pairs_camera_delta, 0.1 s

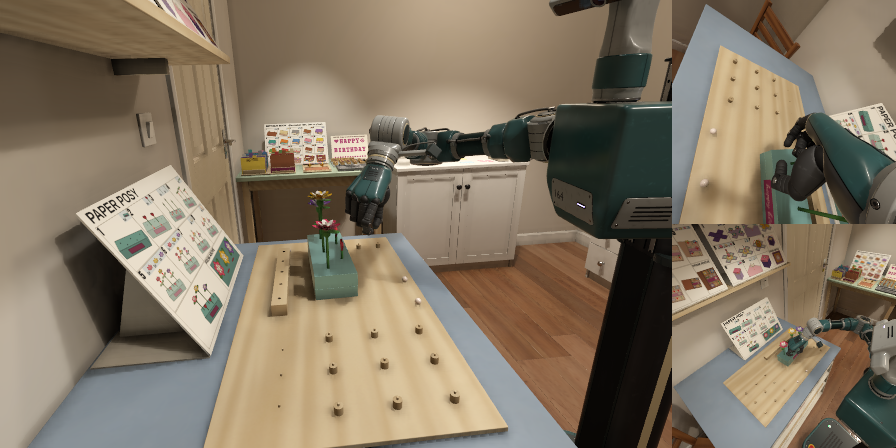R 73 18 756, -7 94 34, -42 28 -86, 11, tips 17 28 106, 18 66 108, 7 43 74, -10 41 66, -21 39 59. Base. Camera 404, -3 -95 -32

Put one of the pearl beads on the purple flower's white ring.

position x=+36 y=+42 z=-13 rotation rx=-0.2 ry=-1.3 rz=-2.4 thumb thumb_x=+0 thumb_y=+0 thumb_z=+0 index index_x=+0 index_y=+0 index_z=+0 middle middle_x=+0 middle_y=+0 middle_z=+0 ring ring_x=+0 ring_y=+0 ring_z=-1 little little_x=+0 little_y=+0 little_z=-1
